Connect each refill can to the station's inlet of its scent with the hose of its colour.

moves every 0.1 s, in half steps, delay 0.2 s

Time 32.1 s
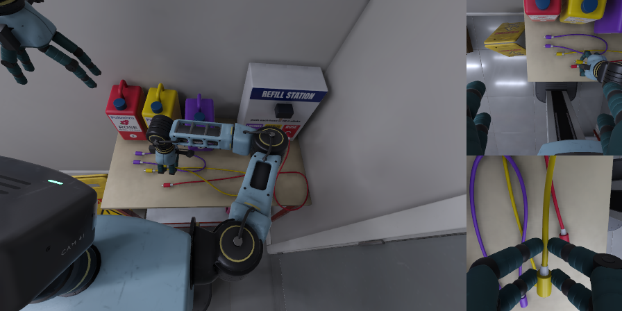C562 R462685331497600492488492401002t518492630i519510629m481513630r481487630e538621317 L413589337500600500600500505112t519566631i519434631m481434631r481566631e365553280

R611494528489544502500i500464474
R611498528491544503500
R611498528491544505500
R613500530491544505500r500539473
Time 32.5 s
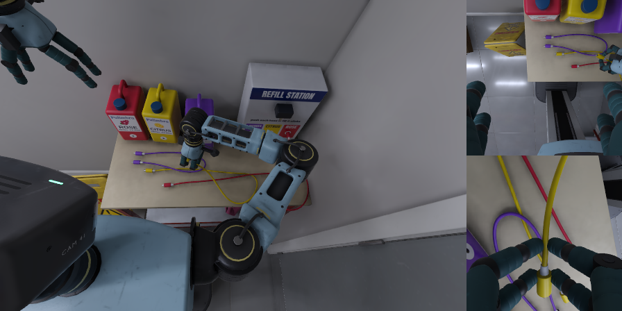C562 R482684336491599487462485409002t518492630i519510629m481513630r481487630e554619307 L413589337500600500600500505112t519566631i519434631m481434631r481566631e365553280

R613500528491544505500
R613500528493542505500
R613500528493544507500
R611500528493544507500m500462474
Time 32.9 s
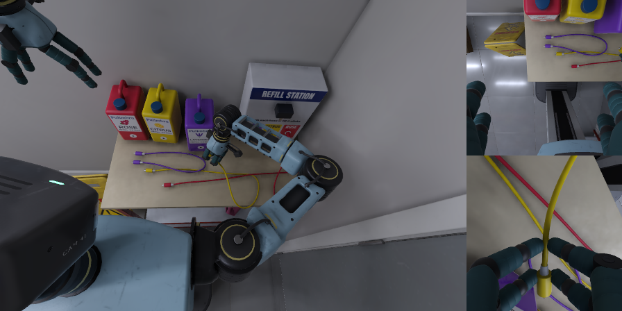C562 R502684341484598485440478423002t518492630i519510629m481513630r481487630e564618296 L414589337500600500600500505112t519566631i519434631m481434631r481566631e365553280

R611500528493544507500
R611500528495542507500
R611500528496542510500
R611502528496544510500
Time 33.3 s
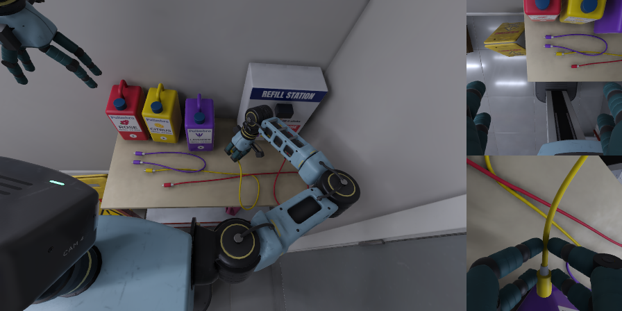C562 R522684346475596486423472443002t518492630i519510629m481513630r481487630e570616287 L414589337500600500600500505112t519566631i519434631m481434631r481566631e365553280

R611504530496544510500
R610508534497544508500
R609510540499544508500e497500504
R601516542501542508500m500463474e493504519
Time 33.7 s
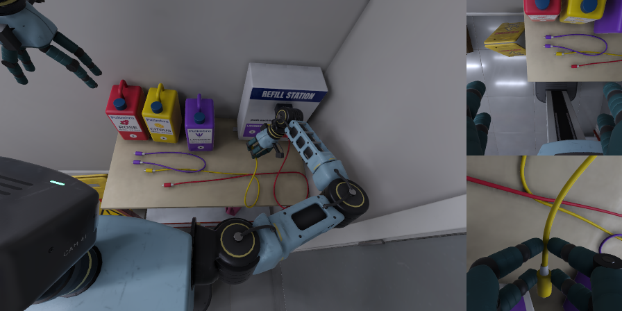C562 R542685352465593492413465466002t518492630i519510629m481513630r481487630e572616282 L414589337500600500600500505112t519566631i519434631m481434631r481566631e365553280

R588524544501538506500
R560530542501528504500
R533530538502518502500
R510522524
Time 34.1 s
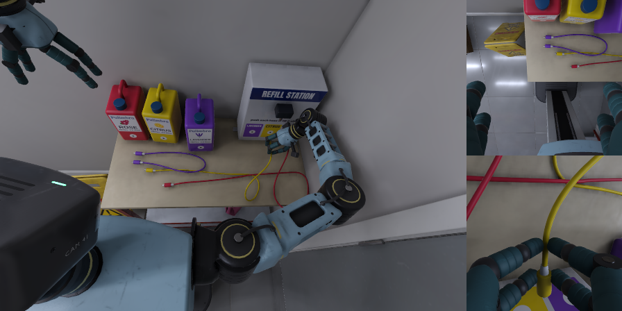C562 R558689360460591500409460487002t518492630i519510630m481513630r481487630e570618286 L414589337500600500600500505112t519566631i519434631m481434631r481566631e365554280

R500512510
hold
hold
hold
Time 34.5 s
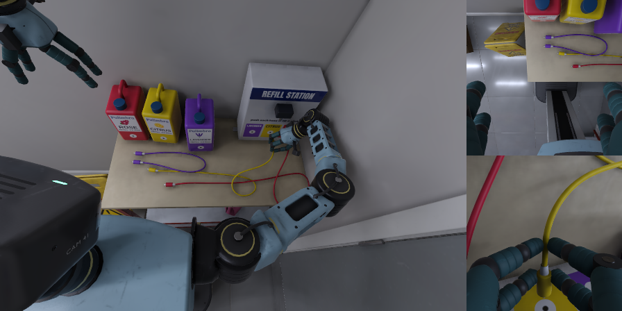C562 R560692363459591502409459490002t518492630i519510630m481513630r481487630e568619290 L414589337500600500600500505112t519566631i519434631m481434631r481566631e365554280

hold
hold
R494496499
hold
hold
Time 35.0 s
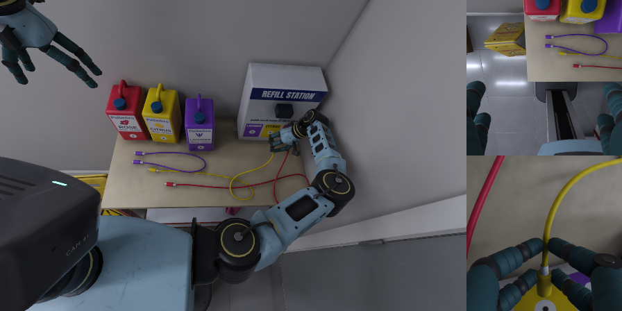C562 R560692363459591502409460490002t518492630i519511630m481513630r481487630e568619290 L414589337500600500600500505112t519566631i519434631m481434631r481566631e365554280

hold
R497498504500502500500
R496498512
R495498517498502500500
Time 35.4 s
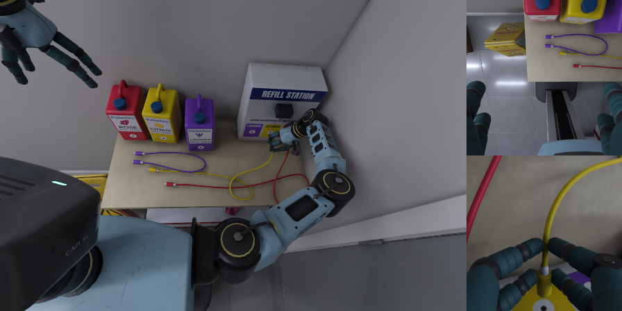C562 R559692364459591502409460491002t518492630i519511630m481513630r481487630e568619290 L414589337500600500600500505112t519566631i519434631m481434631r481566631e365554280

R495498517
R495498517
R495498517
R495498517
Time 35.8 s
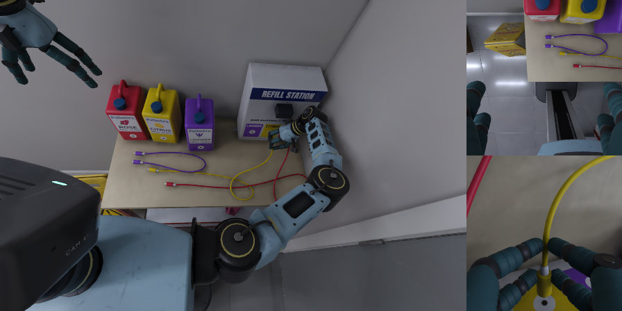C562 R559692367459591502409460492002t518492630i519511630m481513630r481487630e565620294 L414589337500600500600500505112t519566631i519434631m481434631r481566631e365554280

R497498518
R497498518
R497496518
R497496522
